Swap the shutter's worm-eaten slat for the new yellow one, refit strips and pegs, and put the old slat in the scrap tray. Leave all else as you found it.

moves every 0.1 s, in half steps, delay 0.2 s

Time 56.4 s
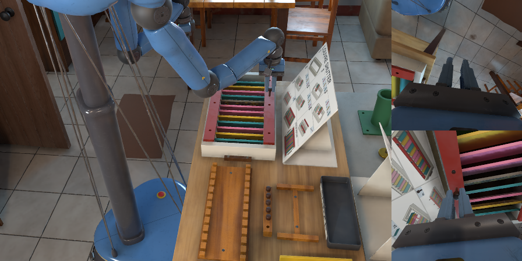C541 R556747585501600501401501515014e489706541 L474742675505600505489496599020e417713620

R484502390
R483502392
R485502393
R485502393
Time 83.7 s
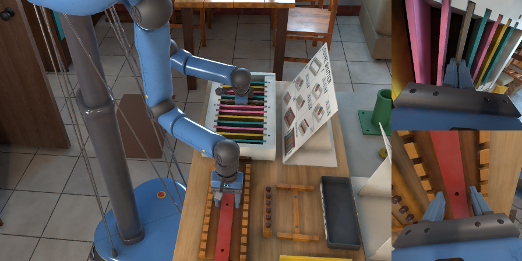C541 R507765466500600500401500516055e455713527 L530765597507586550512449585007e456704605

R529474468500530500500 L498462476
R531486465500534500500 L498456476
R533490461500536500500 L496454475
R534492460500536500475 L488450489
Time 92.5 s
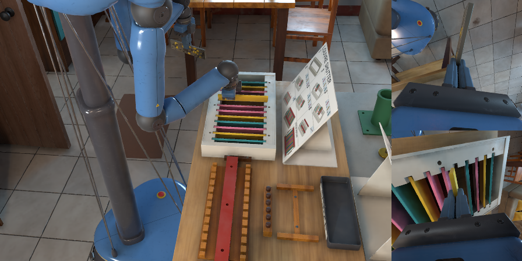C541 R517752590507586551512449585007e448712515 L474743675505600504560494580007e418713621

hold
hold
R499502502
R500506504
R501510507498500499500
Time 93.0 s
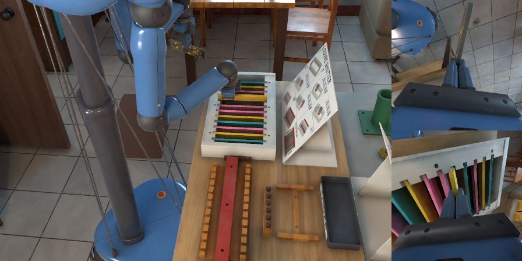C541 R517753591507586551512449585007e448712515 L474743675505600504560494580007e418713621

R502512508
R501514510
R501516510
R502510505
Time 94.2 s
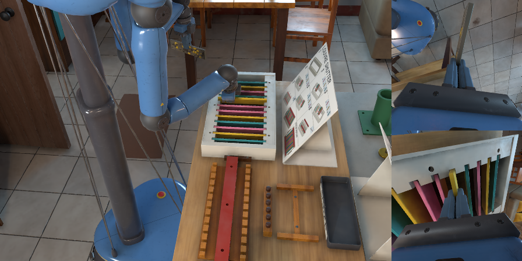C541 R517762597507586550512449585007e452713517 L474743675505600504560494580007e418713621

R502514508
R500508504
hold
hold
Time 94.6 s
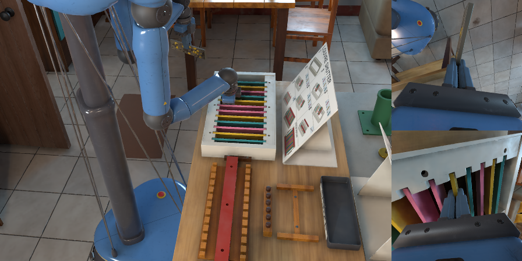C541 R518766600507586550512449585007e453713518 L474743675505600504560494580007e418713621

R500500500
R500500500500500500514
R500500500500500500511
hold
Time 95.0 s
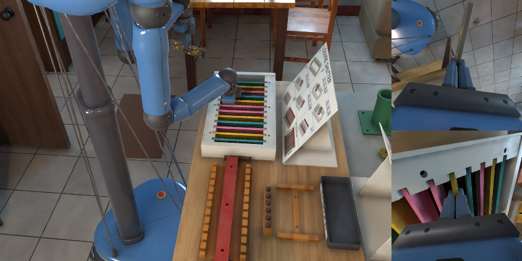C541 R518766600507586550512449585007e453713518 L474743675505600504560494580007e418713621

hold
R501498498
R500490496
R497482489
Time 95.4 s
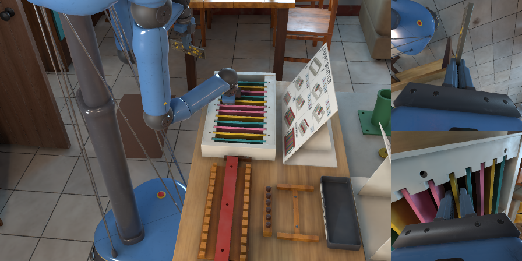C541 R518766600507586550512449585018e453713518 L474743675505600504560494580007e418713621

R496468482
R496458475
R499456477
R499462477500498500500
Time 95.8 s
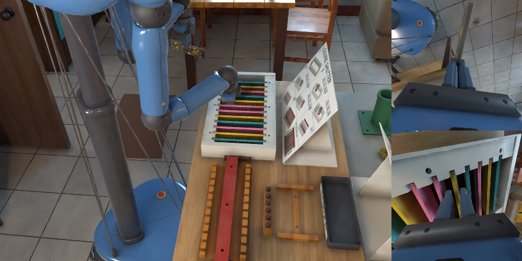C541 R518760596508586550512449585018e451713516 L474743675505600504560494580007e418713621

R503474454495486497500
R509486427491476495500
R512494413491470492500
R514500407491468492500
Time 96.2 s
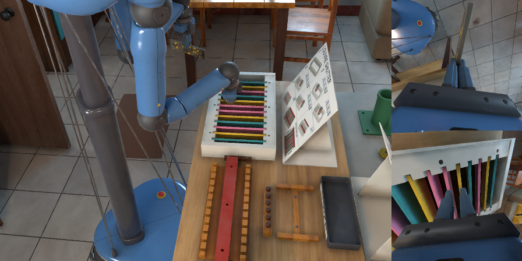C541 R518754585505587548503452587018e448712516 L474743675505600504560494580007e418713621

R513502404490468494500
R513500404488468493537
R515500405489468491500
R516502403489468491500
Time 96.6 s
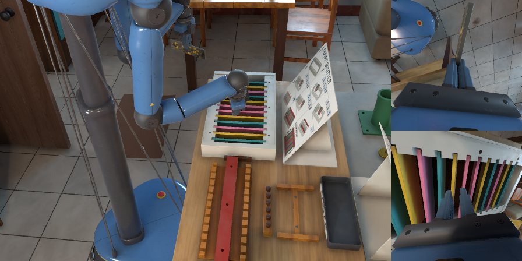C541 R521753564499591542479458588018e445712519 L474743675505600504560494580007e418713621

R516502403488468493500
R516502403488468493500
R517502401488468493500
R514502402488468493500
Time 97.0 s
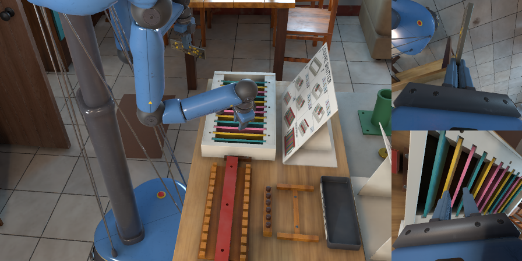C541 R524753543495594535456467583042e448713523 L474743675505600504560494580007e418713621

R514500402487468490500
R512502406488468489500
R510502409488468489500
R506502412485468489500
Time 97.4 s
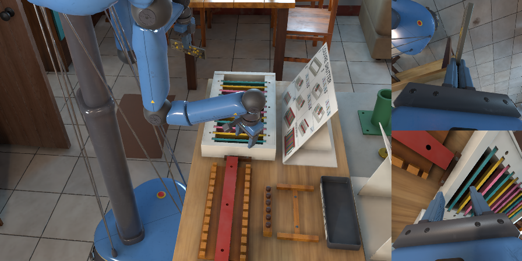C541 R527754522494596526435477572055e454713524 L474743675505600504560494580007e418713621

R500504415486468492500
R493504418488468493500
R483506412489468496500
R472508404489468499500
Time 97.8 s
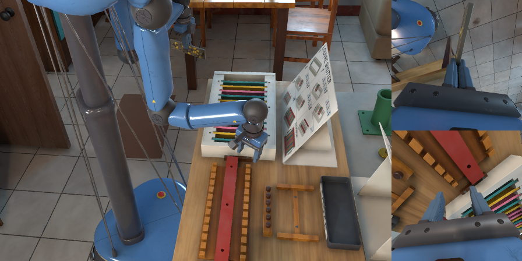C541 R526754503496599516418487556055e457713524 L474743675505600504560494580007e418713621

R461510407489468496500
R451512415488468493500
R443514422488468493500
R441514425488468493500
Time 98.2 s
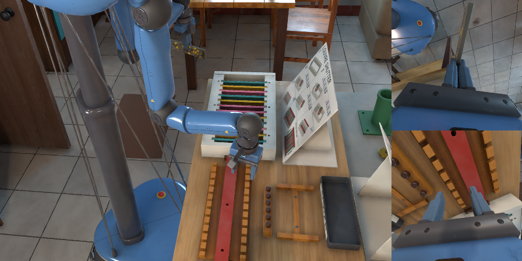C541 R518756484496600508407494535055e456713524 L474743675505600504560494580007e418713621

R451520433490472494500
R462530444491480495500
R479536460495488497500
R491536474
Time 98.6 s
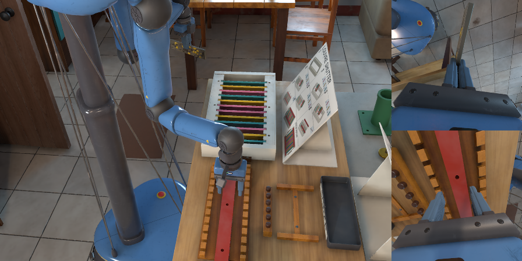C541 R507761470500600501401500516055e454713528 L474743675505600504560494580007e418713621

R499522486
R500506496
hold
hold
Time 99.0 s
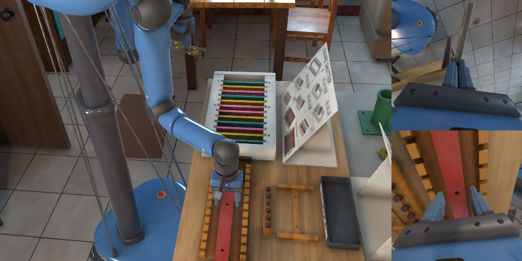C541 R506766466501600500401500514055e455713527 L474743675505600504560494580007e418713621

R500508500499502502500
R502518501
R502518501
R500514500
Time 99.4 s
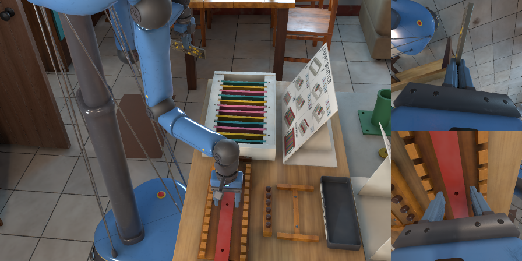C541 R506768466500600500401500515055e455713527 L474743675505600504560494580007e418713621

R500508500
hold
hold
R499498502500500500460
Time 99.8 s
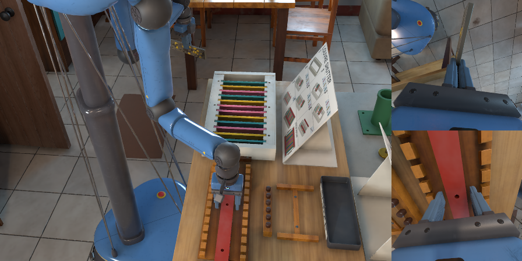C541 R506770466500600500401500515055e455713527 L474743675505600504560494580007e418713621

R500500500500500500460
R500500500500500500460
R500500500500500500460
R500500500500500500460
hold
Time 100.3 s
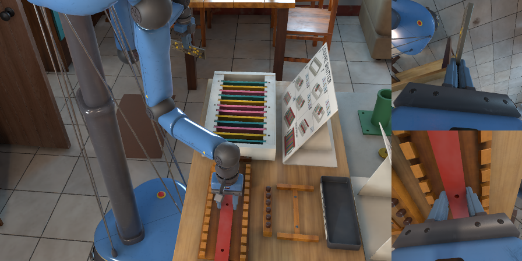C541 R506770466500600500401500515040e455713528 L474743675505600504560494580007e418713621

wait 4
R500494500
R500486500
R500464500
R501442503
R513428519
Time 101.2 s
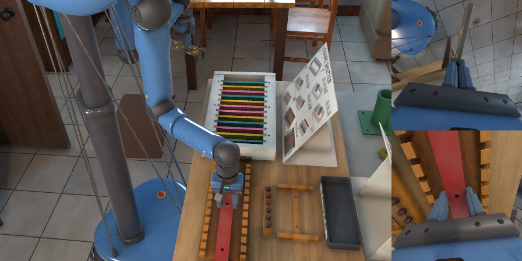C541 R506768467500600500401500515040e455713528 L474743675505600504560494580007e418713621

R524430539
R540456564
R551486581
R554498588
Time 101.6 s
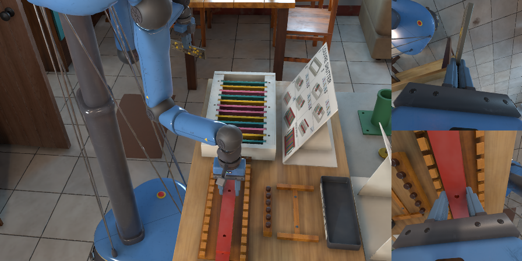C541 R510753472500600499401500515040e454713527 L474743675505600505560494580007e418713621

R551500593
R539502598
R528502601
R513502604
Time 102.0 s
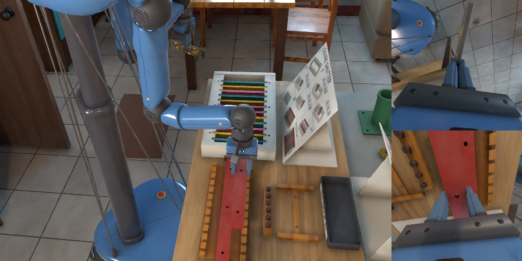C541 R522752492499600499401500515040e451713526 L474743675505600504560494580007e418713621

R500502606
R491502605
R482502605
R474504603
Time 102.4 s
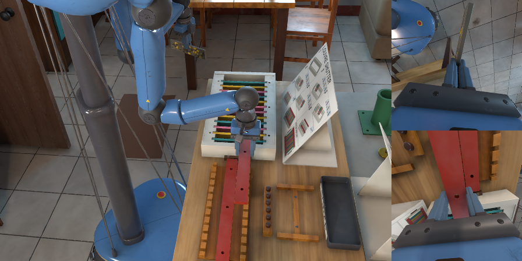C541 R524753515500600499401500515040e446712524 L474743675505600504560494580007e418713621

R469504600
R467502599
R465504599
R464504601502498501500
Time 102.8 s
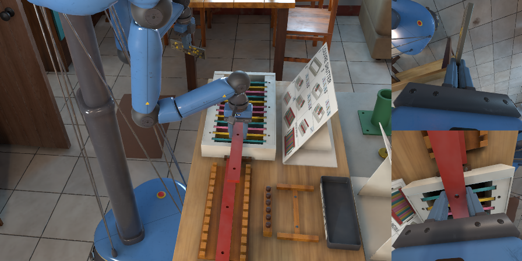C541 R519753538500600499401500515040e443712518 L474743675505600504560494580007e418713621

R464504601
R465504599
R465502599
R465502599
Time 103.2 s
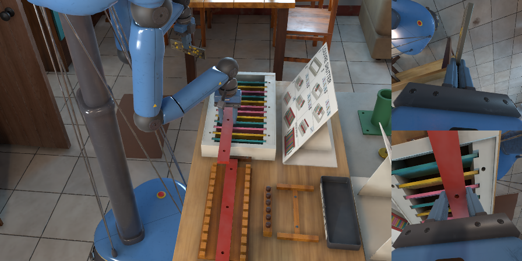C541 R511754560500600499401500514040e448712515 L474743675505600504560494580007e418713621

R468504597
R474510582
R482514561
R490518542
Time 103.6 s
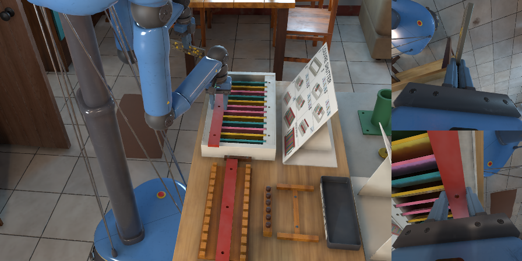C541 R504755581500600499401500514040e457713520 L474743675505600504560494580007e418713621

R496518528
R499510513
hold
hold
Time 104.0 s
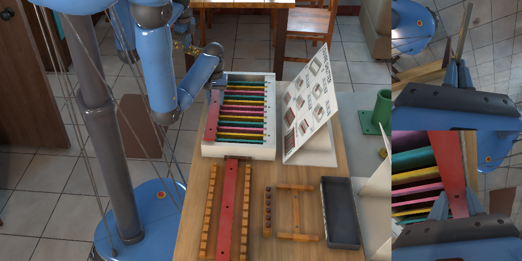C541 R502759589500600499401500514040e459713523 L474743675505600504560494580007e418713621

R499500497497500501500
R498502499493500501500
R501502503
R502502505
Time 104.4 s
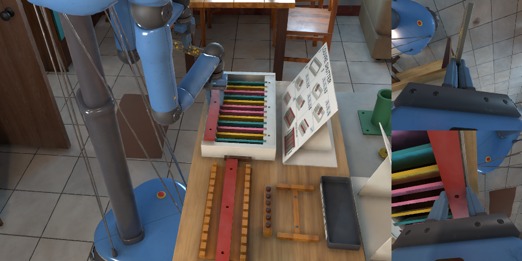C541 R502759589499600497401500514040e460713524 L474743675505600504560494580007e418713621

R500504504503500499500
R498504503505500498500
R496502500
R492502498
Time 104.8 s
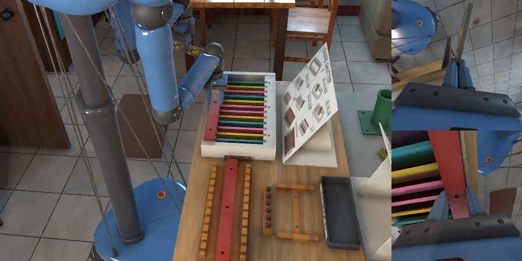C541 R502760590500600499401500514040e459713524 L474743675505600504560494580007e418713621

R494500499502500501500
R497500501
hold
hold
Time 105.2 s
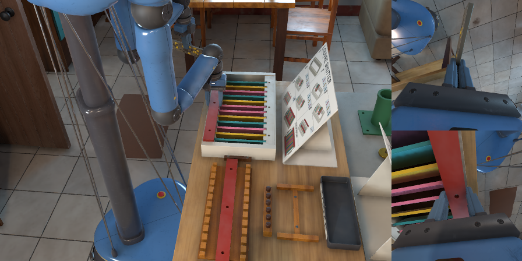C541 R501761590500600499401500514040e459713523 L474743675505600504560494580007e418713621

R497500501502500501515
hold
hold
hold
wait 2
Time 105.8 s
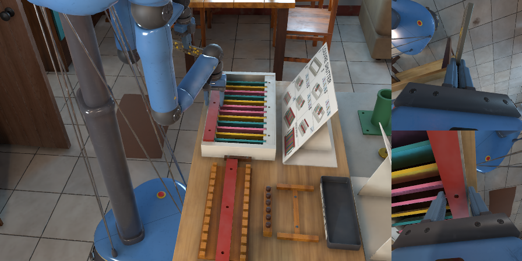C541 R501761590499600500401500514055e459713523 L474743675505600504560494580007e418713621

R501498498
R501482498
R504468493
R514468462
R527476428
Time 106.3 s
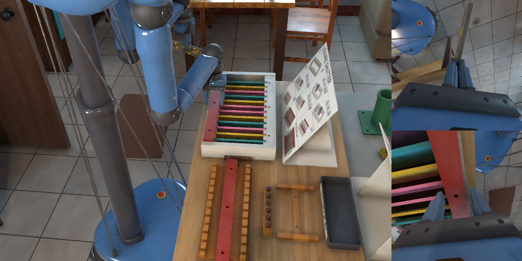C541 R501758590499600500401499514055e459713523 L474743675505600504560494580007e418713621

R535486410
R537496402
R538500400
R539500403
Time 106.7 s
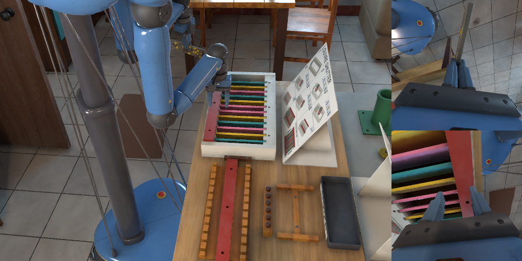C541 R507754574499600501401499514055e452713517 L474743675505600504560494580007e418713621

R539500403
R539500403
R538502400
R538500400
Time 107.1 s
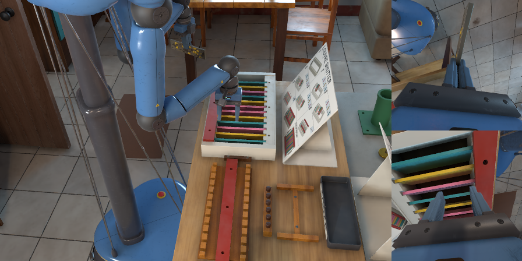C541 R515753552499600501401499514055e446712517 L474743675505600504560494580007e418713621

R538500400
R538500400
R535502398
R528502397
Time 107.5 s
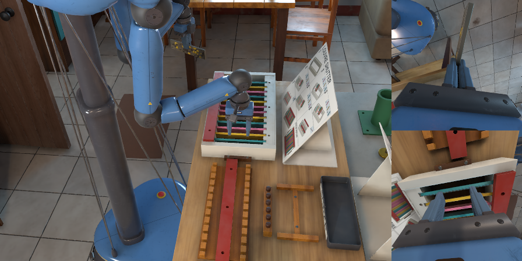C541 R523754530499600501401499514055e447712522 L474743675505600504560494580007e418713621

R518506395
R507508394
R490510396
R476512399
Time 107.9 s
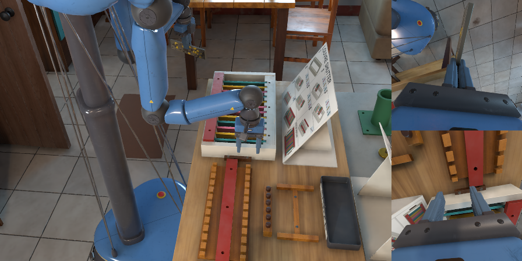C541 R528755508499600501401499514055e453713524 L474743675505600504560494580007e418713621

R459516406498500499500
R443518413
R436520418
R434522421
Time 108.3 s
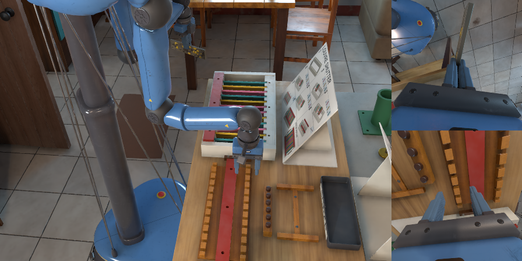C541 R521757486500600501401500515055e453713526 L474743675505600504560494580007e418713621

R443530431
R458536444
R479536460
R493534475
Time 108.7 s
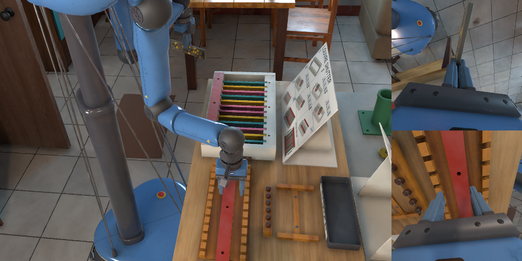C541 R508763471500600501401500515055e454713528 L474743675505600504560494580007e418713621

R500520488
hold
R500500500
hold
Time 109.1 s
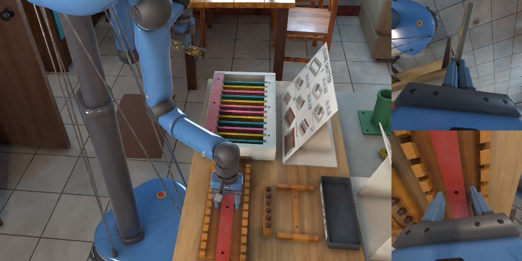C541 R506769466500600501401500514055e455713527 L474743675505600504560494580007e418713621

hold
R500508500498500499500
R501518498
R500518500
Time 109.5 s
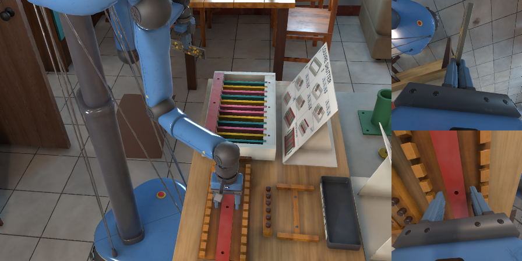C541 R506769466500600500401500514055e455713528 L474743675505600504560494580007e418713621

R500514500
R500508500
hold
hold
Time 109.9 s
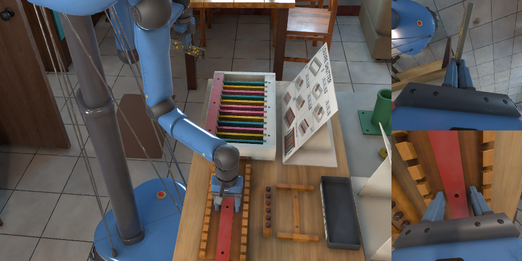C541 R506773466500600500401500514055e455713528 L474743675505600504560494580007e418713621

R500500500500500500460
R500500500500500500460
R500498500500500500460
hold
R500500500500500500460
R500500500500500500490
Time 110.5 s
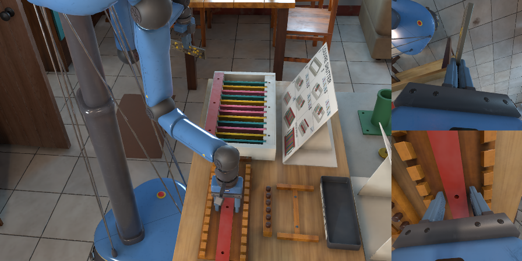C541 R506773466500600499401500514040e455713528 L474743675505600504560494580007e418713621

R500500500500500500490
R500500500500500500490
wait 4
R500496500
R500486500
R500464500
R499442502
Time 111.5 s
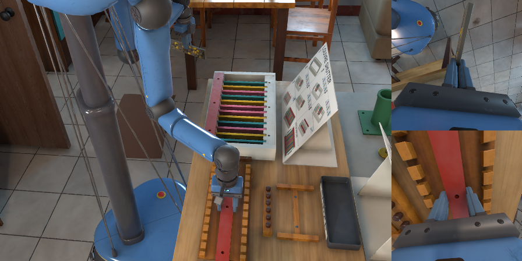C541 R506772466500600499401500514040e455713528 L474743675505600504560494580007e418713621

R504422509
R513414521
R533440546
R549474571
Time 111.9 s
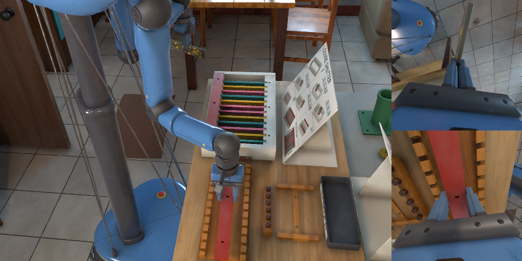C541 R507756468500600499401500514040e455713527 L474743675505600504560494580007e418713621

R552494587
R551500593
R545500595
R541502594
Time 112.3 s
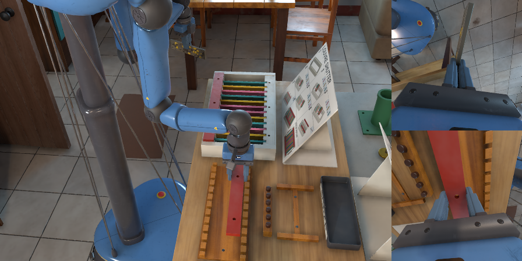C541 R519753486500600499401500515040e452713527 L474743675505600504560494580007e418713621

R539504598
R539502598
R537502597
R536504599
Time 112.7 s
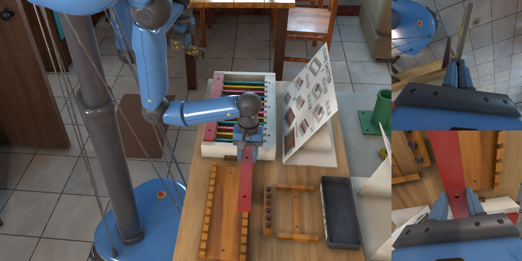C541 R528753507500600499401500515040e452713524 L474743675505600504560494580007e418713621

R535504600
R535502600
R536502599
R535502598
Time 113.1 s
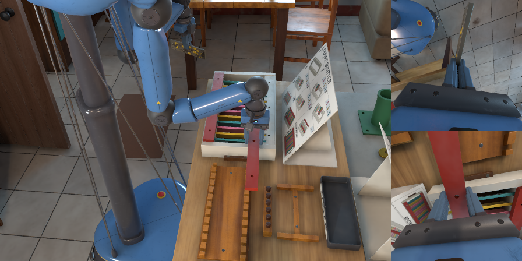C541 R536754529500600499401500515040e458713523 L474743675505600504560494580007e418713621

R536502599
R536502599
R535502600
R535502600
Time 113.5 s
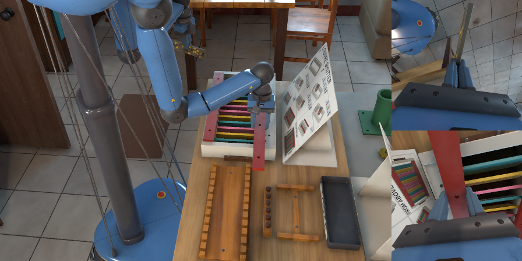C541 R544754550500600499401500515040e469713526 L474743675505600504560494580007e418713621

R535502598
R534502595
R527508578
R522514558
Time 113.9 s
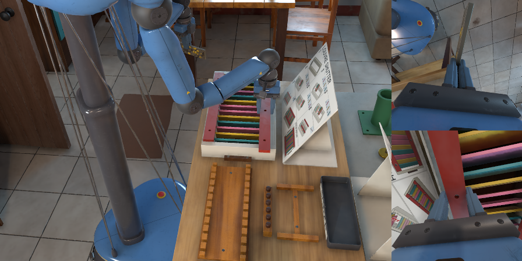C541 R551755571500600499401500515040e482710535 L474743675505600504560494580007e418713621

R515516538
R510516524
R505510512
hold
